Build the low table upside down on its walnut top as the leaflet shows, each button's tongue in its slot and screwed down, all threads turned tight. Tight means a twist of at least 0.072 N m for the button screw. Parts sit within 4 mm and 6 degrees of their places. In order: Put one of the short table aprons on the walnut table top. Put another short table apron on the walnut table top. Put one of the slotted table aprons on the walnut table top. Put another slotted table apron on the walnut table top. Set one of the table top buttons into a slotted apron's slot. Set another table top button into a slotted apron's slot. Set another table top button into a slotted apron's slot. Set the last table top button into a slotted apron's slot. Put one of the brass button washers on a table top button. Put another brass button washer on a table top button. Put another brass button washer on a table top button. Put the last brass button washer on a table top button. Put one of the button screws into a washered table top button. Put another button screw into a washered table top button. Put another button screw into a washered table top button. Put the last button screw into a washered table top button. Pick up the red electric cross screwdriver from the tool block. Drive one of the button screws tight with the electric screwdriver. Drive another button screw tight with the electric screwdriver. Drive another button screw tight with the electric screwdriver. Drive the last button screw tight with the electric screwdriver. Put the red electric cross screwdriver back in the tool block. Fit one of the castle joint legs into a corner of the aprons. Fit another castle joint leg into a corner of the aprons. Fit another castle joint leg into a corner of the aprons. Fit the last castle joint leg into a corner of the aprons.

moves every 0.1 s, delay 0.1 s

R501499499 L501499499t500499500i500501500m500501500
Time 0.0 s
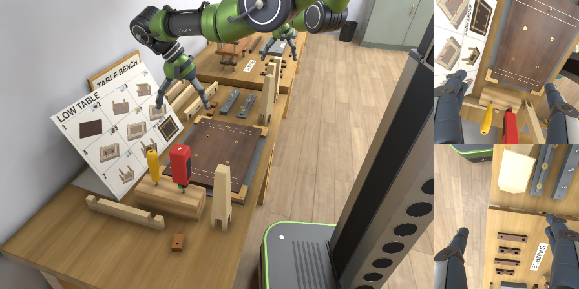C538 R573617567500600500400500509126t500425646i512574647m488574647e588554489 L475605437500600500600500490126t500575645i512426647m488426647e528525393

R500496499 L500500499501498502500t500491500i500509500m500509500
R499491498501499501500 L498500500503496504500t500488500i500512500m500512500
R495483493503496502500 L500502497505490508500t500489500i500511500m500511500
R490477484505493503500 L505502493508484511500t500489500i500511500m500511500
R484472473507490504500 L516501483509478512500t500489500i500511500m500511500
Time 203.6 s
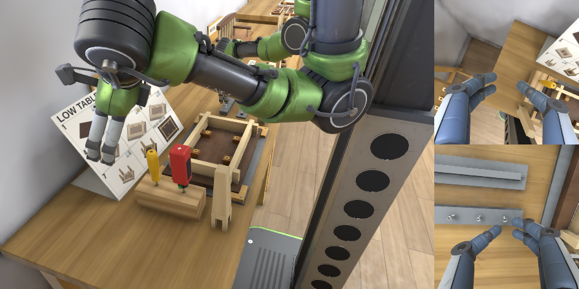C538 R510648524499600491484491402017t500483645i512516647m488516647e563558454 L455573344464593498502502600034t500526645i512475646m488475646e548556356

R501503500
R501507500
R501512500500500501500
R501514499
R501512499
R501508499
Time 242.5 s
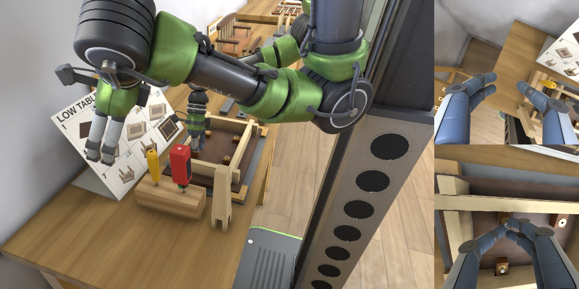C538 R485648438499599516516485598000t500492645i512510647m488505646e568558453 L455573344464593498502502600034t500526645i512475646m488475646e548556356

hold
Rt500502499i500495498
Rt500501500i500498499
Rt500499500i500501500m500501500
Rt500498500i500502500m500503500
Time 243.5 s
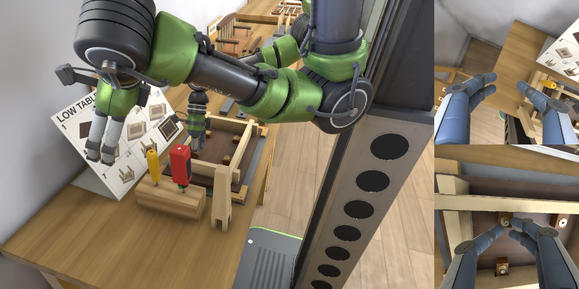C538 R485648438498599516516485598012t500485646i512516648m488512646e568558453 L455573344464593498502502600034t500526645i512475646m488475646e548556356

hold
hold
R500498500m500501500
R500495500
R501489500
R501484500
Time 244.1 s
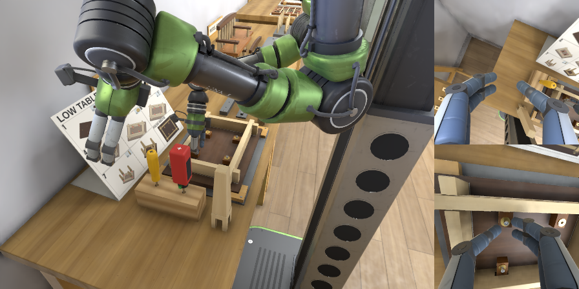C538 R484647438498599516516485598017t500483646i512516647m488516647e568558453 L455573344464593498502502600034t500526645i512475646m488475646e548556356

R501482500
R501483500
R501488500
hold
R501497500
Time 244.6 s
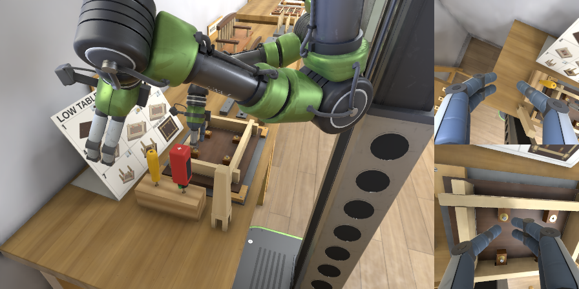C538 R485641438498599516516485598017t500483646i512516647m488516647e571558453 L455573344464593498502502600034t500526645i512475646m488475646e548556356

hold
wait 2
R503499509
R507497520500501500500
R514494539500502500500
R519491555500503500500
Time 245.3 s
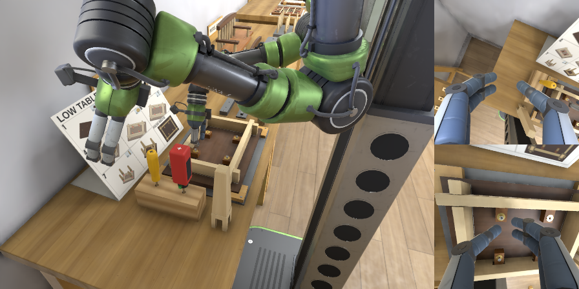C538 R485640440499599516516485598017t500483646i512516647m488516647e572558453 L455573344464593498502502600034t500526645i512475646m488475646e548556356

R524490567500504500500
R526490573500506501500
R528493576499509501500
R528497577499513500500
R528500578499517500500
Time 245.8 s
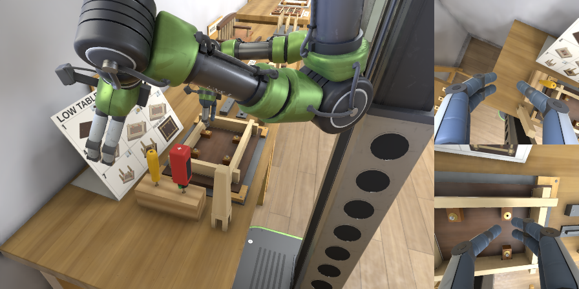C538 R494636467499599514523487596017t500483646i512516647m488516647e578557448 L455573344463593498502502600034t500526645i512475646m488475646e548556356

R528503578499519499500
R527505579499521499500
R527506579498521499500
R527508579499520499500
R526510579499518499500
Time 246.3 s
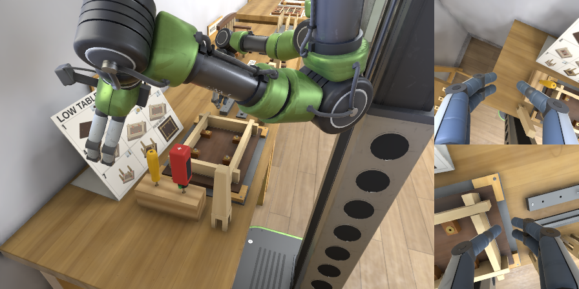C538 R506638500502599510548490587017t500483646i512516647m488516647e569558448 L455573344463593498502502600034t500526645i512475646m488475646e548556356

R525512579499517499500
R524513578499517499500
R523514573499516499500
R521514565500514499500
R516513548500510499500
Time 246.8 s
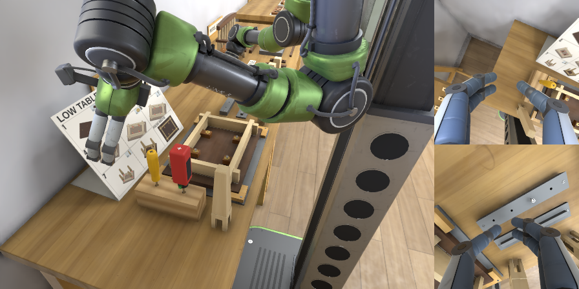C538 R516643533505600507569492572017t500483646i512516647m488516647e558557467 L455573344464593498502502600034t500526645i512475646m488475646e548556356

R511511531501506499500
R506507515
hold
hold
hold
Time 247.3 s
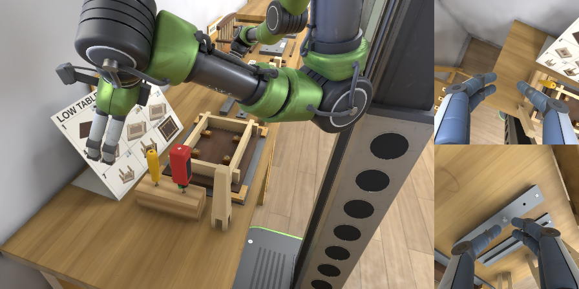C538 R521648546507600506575491566017t500483646i512516647m488516647e555554481 L455573345463593498502502600034t500526645i512475646m488475646e548556356

hold
hold
hold
R500503499
R500507498499501501500
R500512498
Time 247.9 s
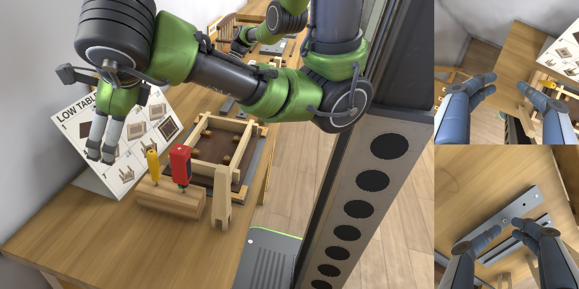C538 R520648546507600506575491566017t500483646i512516647m488516647e555553481 L455573345464593498502502600034t500526645i512475646m488475646e548556356

R500514498
R500512499
R500508499
hold
hold
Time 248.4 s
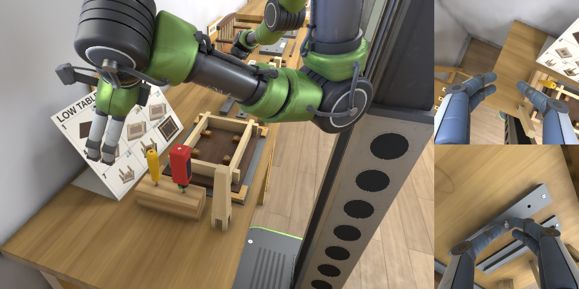C538 R520653546506600505576492565017t500483646i512516647m488516647e554552484 L455573345464593498502502600034t500526645i512475646m488475646e548556356

hold
Rt500505500i500496500m500496500
Rt500506500i500495500m500495500
R501500499t500506500i500495500m500495500
Rt500506500i500495500m500495500
Rt500506500i500495500m500495500
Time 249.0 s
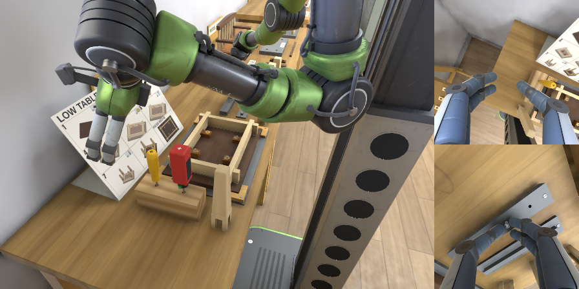C538 R520654546506600505576492565007t500488646i512512647m488512647e554552484 L455573344464593498502502600034t500526645i512475646m488475646e548556356

Rt500503500i500497500m500495500
R501499499i500498499m500497500
Rt500504498i500495498m500499499
hold
Rt500505498i500494498m500499499
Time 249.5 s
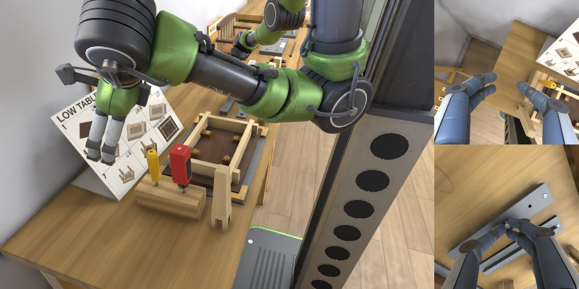C538 R520654546506600505576492565000t500491646i512511647m488506646e554552484 L455573344464593498502502600034t500526645i512475646m488475646e548556356

hold
hold
hold
R501497499
R501495499
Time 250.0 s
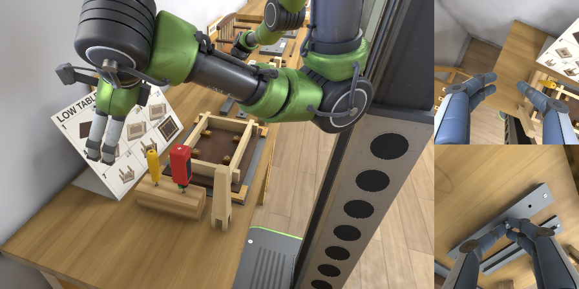C538 R520654546506600505576492565000t500493646i512511648m488506646e554552484 L455573344463593498502502600034t500526645i512475646m488475646e548556356

R501493499
R501493499
hold
hold
R500498499
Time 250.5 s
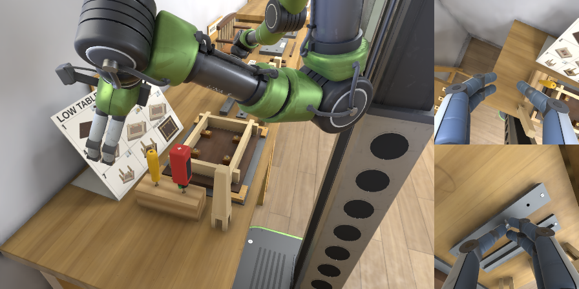C538 R520652546506600505576492565000t500493646i512511648m488506646e554553483 L455573344463593498502502600034t500526645i512475646m488475646e548556356

hold
hold
hold
R501495499
R501490500
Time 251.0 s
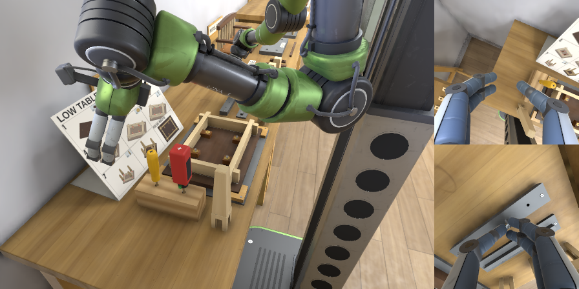C538 R520651546506600505576492565000t500493646i512511648m488506646e554553482 L455573345464593498502502600034t500526645i512475646m488475646e548556356

R501483500
R500479498
R499481490
R496485479
R493486462
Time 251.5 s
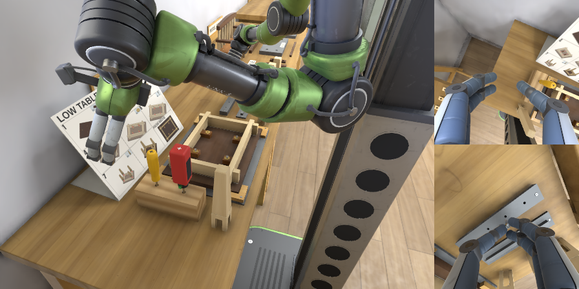C538 R520645545506600505576492565000t500493646i512511648m488506646e556554478 L455573345463593498502503600034t500526645i512475646m488475646e548556356

R490483446
R487480432
R486478426
R486477424
R485477424500500500500
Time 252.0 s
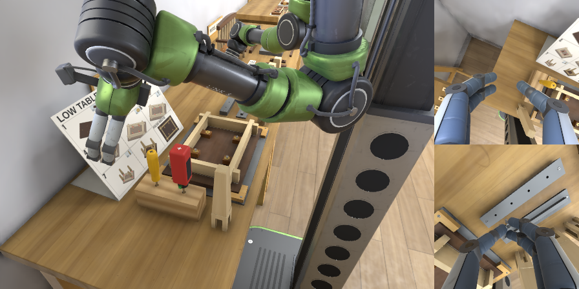C538 R515638523507600506576491565000t500493646i512511648m488506646e562558457 L455573344464593498502503600034t500526645i512475646m488475646e548556356

R483481424
R479486425t500503499
R474494426
R470501428
R467508432
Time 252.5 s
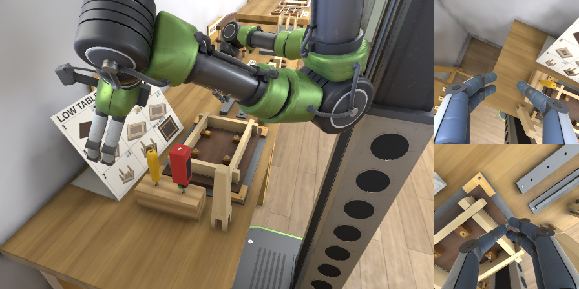C538 R507631491507600506575490565000t500492646i512511648m488506646e577557440 L455573344464593498502502600034t500526645i512475646m488475646e548556356

R467514437
R473521451
R481526466
R489525482
R495520492
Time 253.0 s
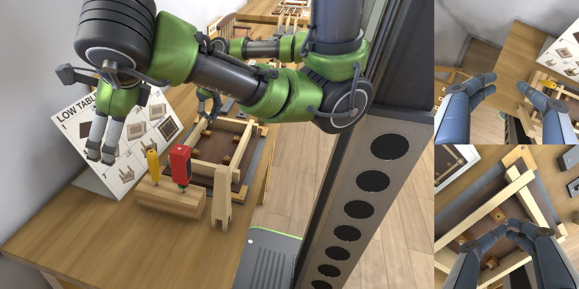C538 R495637467507600506575490565000t500492646i512511648m488506646e582556446 L455573344464593498502502600034t500526645i512475646m488475646e548556356

hold
R501506499
hold
hold
hold
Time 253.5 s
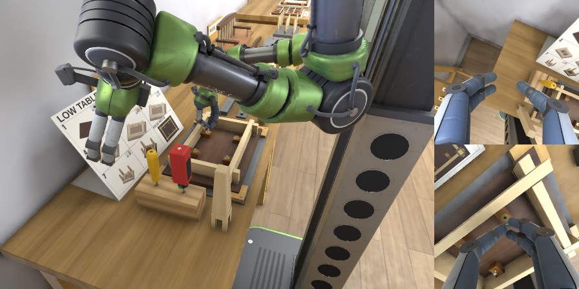C538 R494642465507600506576491565000t500492646i512511648m488506646e580557447 L455573344463593498502502600034t500526645i512475646m488475646e548556356

hold
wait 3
R499500500502499499500
R498501500503499499500
R498502500503500500500
R499502500502500500500
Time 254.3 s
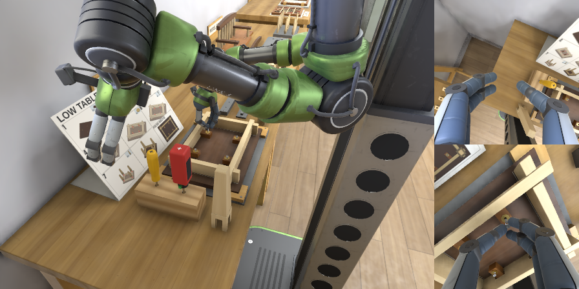C538 R493643465507599508575489565000t500492646i512511648m488506646e580557448 L455573344463593498502502600034t500526645i512475646m488475646e548556356

R500502500
R501502500
R501502500
R501502500
hold
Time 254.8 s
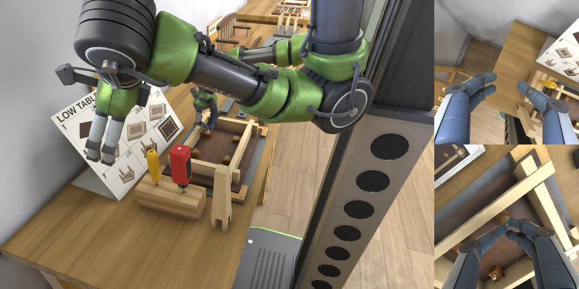C538 R493644465507599509575488565000t500492646i512511648m488506646e580557448 L455573344464593498502502600034t500526645i512475646m488475646e548556356

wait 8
R500499499
hold
R500499498
hold
R501500499
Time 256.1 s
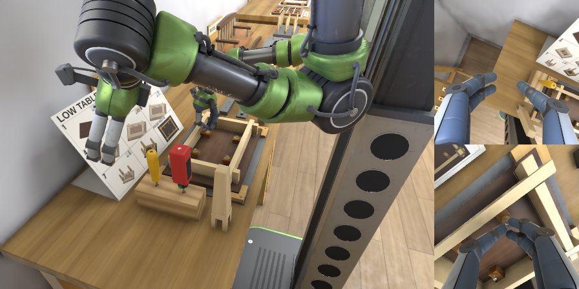C538 R493644465507599509575488565000t500492646i512511648m488506646e579557448 L455573344464593498502502600034t500526645i512475646m488475646e548556356

hold
hold
hold
R501501500
hold
hold
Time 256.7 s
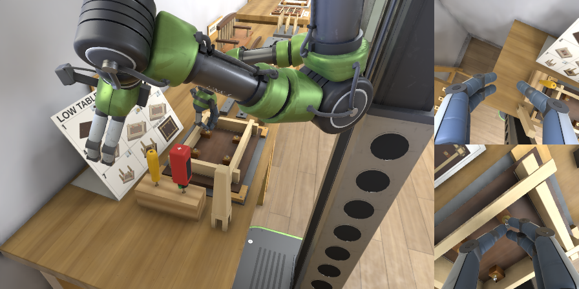C538 R493644465507599509575488565000t500492646i512511648m488506646e580557448 L455573344464593498502502600034t500526645i512475646m488475646e548556356

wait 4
R500500500499500499500
R500500501497500498500
R500502501
R501503500
R501505500
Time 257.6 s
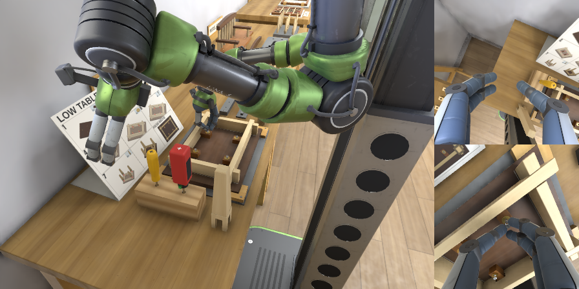C538 R493645465509599507575489565000t500492646i512511648m488506646e578557448 L455573344463593498502502600034t500526645i512475646m488475646e548556356

R501506500
R501506500
R501506500
hold
hold
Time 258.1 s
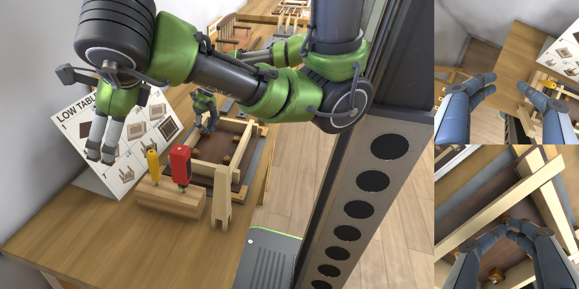C538 R493647465509599507575489565000t500492646i512511648m488506646e577557448 L455573344464593498502502600034t500526645i512475646m488475646e548556356

R501501500
hold
hold
hold
Rt500502499i500495498
Rt500501500i500498500
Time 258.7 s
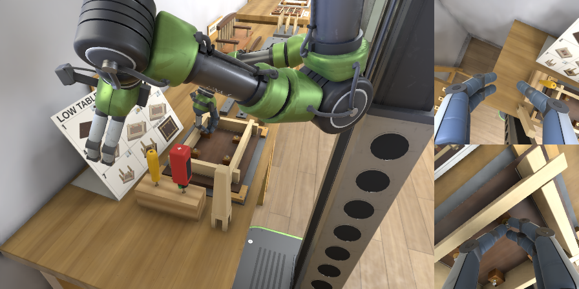C538 R493648465509599507575489565000t500492646i512511648m488506646e577557449 L455573344464593498502502600034t500526645i512475646m488475646e548556356

Rt500499500i500501500m500501500
Rt500498500i500502500m500503500
Rt500497499i500503499m500504500
Rt500496499i500504499m500505500
Rt500493500i500505500m500507501
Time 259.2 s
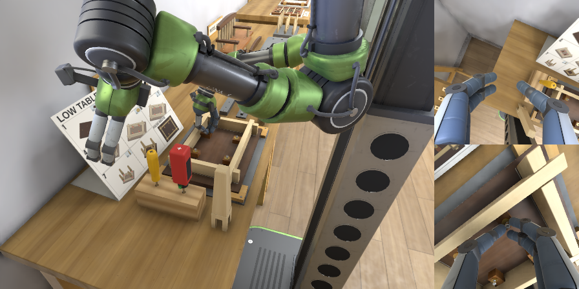C538 R493648465509599507575489565004t500490646i512513648m488508646e577557449 L455573344464593498502502600034t500526645i512475646m488475646e548556356

Ri500502500m500506501
Rm500505501
hold
R500499500
R500497500
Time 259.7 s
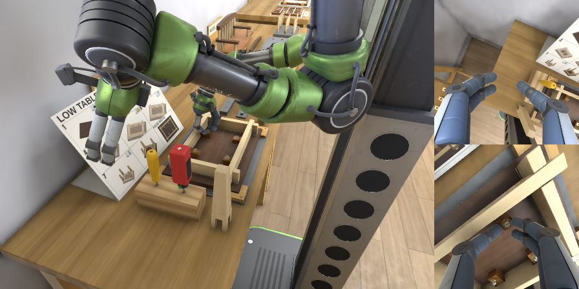C538 R493648465509599507575489565016t500483646i512517647m488515647e577557449 L455573344464593498502502600034t500526645i512475646m488475646e548556356

R500495500
R501489500
R501484500
R501482500
R501483500
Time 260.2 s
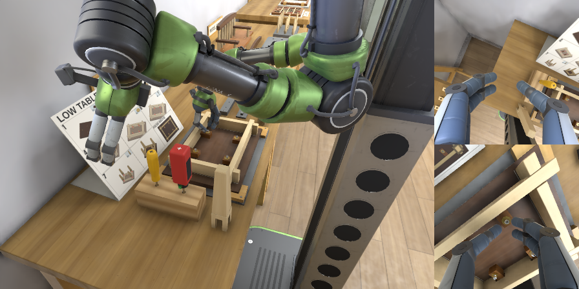C538 R493644465509599507575489565016t500483646i512517647m488516647e578557448 L455573344464593498502502600034t500526645i512475646m488475646e548556356

R501488500
hold
hold
hold
hold
R502493502 L505503506500501498500t500509500i500491500m500491500
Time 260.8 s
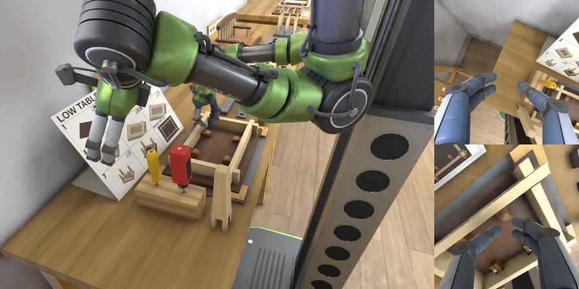C538 R493641465509599507575489565016t500483646i512517647m488516647e579557448 L455573344464593498502502600034t500526645i512475646m488475646e548556356

R504485507 L509507514499503496500t500513500i500487500m500487500
R508471517499500501500 L517515529498507491500
R511459528498500502500 L524521541498510487500
R515449537498500503500 L529526551498513483500i500497500
R517444543498500503500 L531529556498514482500
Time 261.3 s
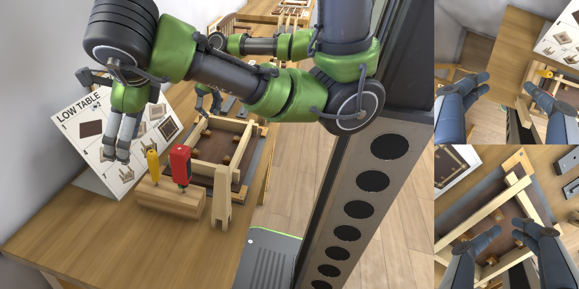C538 R495630472507600505575491566016t500483646i512517647m488516647e581556445 L460579354474597499510504599058t500538645i512463646m488463646e552555354

R518442546498500503500 L532533557499513483500
R518441547498500503500 L532537556499512485500
R518442546498500503500 L529540551500509488500
R517446544498500503500 L526539545500507491500
R514457535 L519533533501504494500
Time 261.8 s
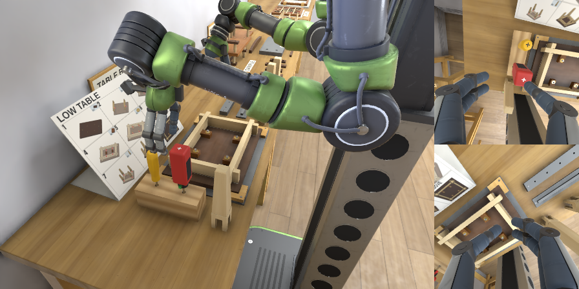C538 R502606491502600502575498566016t500483646i512517647m488516647e577557441 L474594378496600499528502596059t500538645i512462646m488463646e554555343

R510469526499500501500 L512524521
R506482514 L506514510
hold
hold
hold
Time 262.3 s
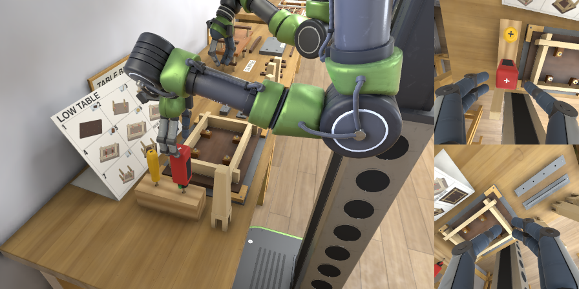C538 R505596499500600500575500566016t500483646i512517647m488516647e571558444 L478602385500600499530501595059t500538645i512462646m488463646e553554339

hold
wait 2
L500507500500501500500
L500515500
L500525500
L500531500
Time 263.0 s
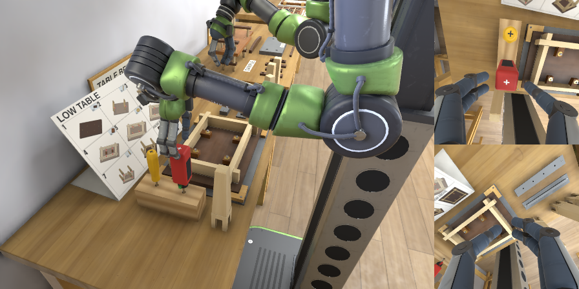C538 R505596499500600500575499566016t500483646i512517647m488516647e571558444 L478604385500600500531500595059t500538645i512462646m488463646e553554339

L501535499
L501537499
L501536499
L501533500
L501525500
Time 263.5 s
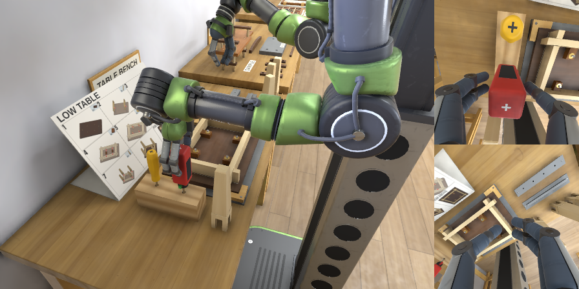C538 R505596499500600500575499566016t500483646i512517647m488516647e571558444 L478618385500600499531500595059t500538645i512462646m488463646e553554339

L501517500
hold
hold
hold
L501500499
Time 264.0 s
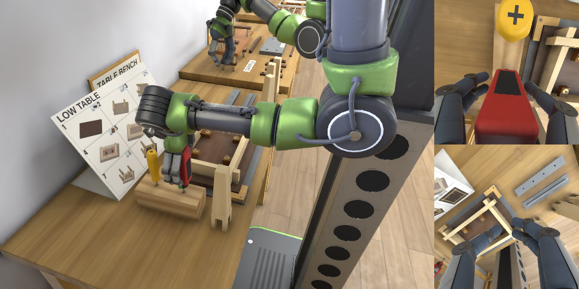C538 R505596499500600500575499566016t500483646i512517647m488516647e571558444 L478626385500600500531500595059t500538645i512462646m488463646e552555340

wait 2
Lt500495500i500505500m500505500
hold
Lt500495500i500505500m500505500
Lt500495500i500505500m500505500
Lt500495500i500505500m500505500
Lt500495500i500505500m500505500
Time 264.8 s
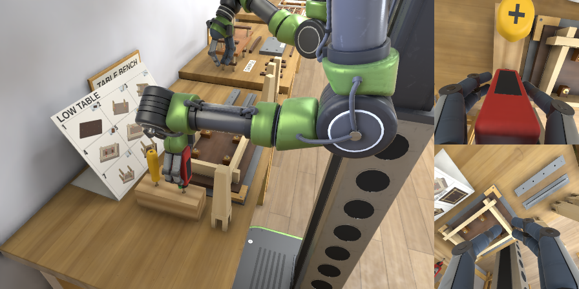C538 R505596499500600500575499566016t500483646i512517647m488516647e571558444 L478626385500600500531500595048t500533645i512468646m488468646e552555340

Lt500495500i500505500m500505500
Lt500496500i500505500m500501500
Lt500496499i500503499m500503499
Lt500487496i500510497m500511497
Lt500478492i500517495m500518495
Lt500476490i500520494m500520494
L500498500t500476491i500520494m500520494
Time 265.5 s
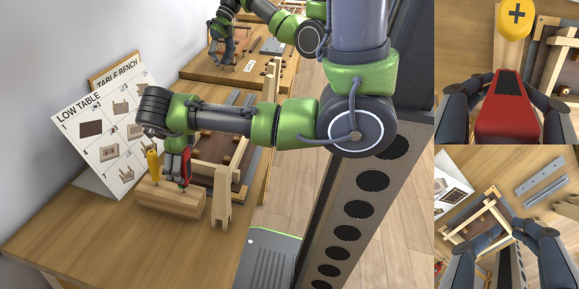C538 R505596499500600500575499566016t500483646i512517647m488516647e571558444 L478626385500600499531501595037t500526644i512473646m488473646e552555340

L500495500m500521494
L501487500
L501477500
L501466500
L501457500
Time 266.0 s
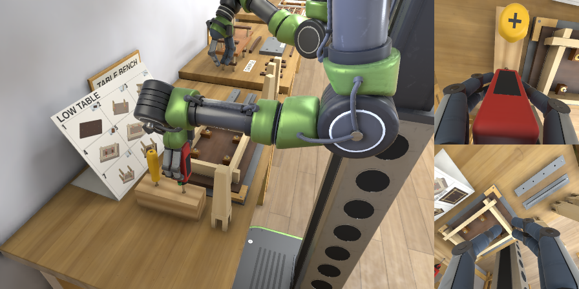C538 R505596499501600500575499566016t500483646i512517647m488516647e571558444 L478621385500600499531501595036t500526644i512473646m488473646e552555339

L501456500
L501461500
L504472503
L509483510500501500500
L520489522
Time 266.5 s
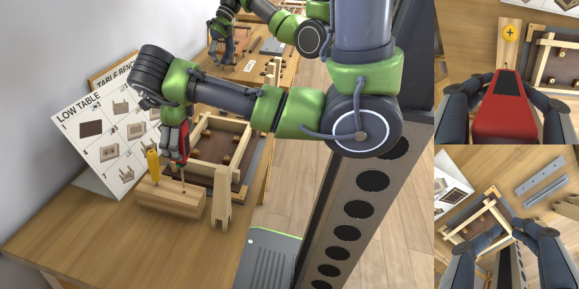C538 R505596499500600500575499566016t500483646i512517647m488516647e571558444 L478606386500600500531501595036t500526644i512473646m488473646e553554339

L533490537
L544490550
L549492558
L550497563
L547505566502501500500
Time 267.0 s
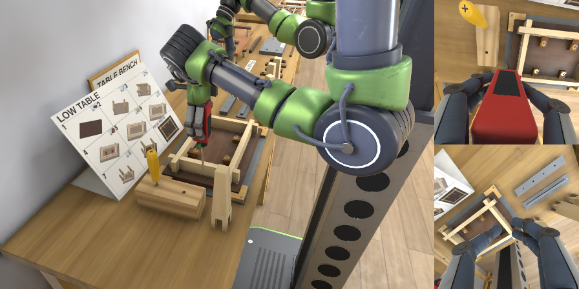C538 R506596499500600500575499566016t500483646i512517647m488516647e571558444 L493603404499600499532502595036t500526644i512473646m488473646e550553329

L542514563
L535522556
L527523542
L517519527
L509512513
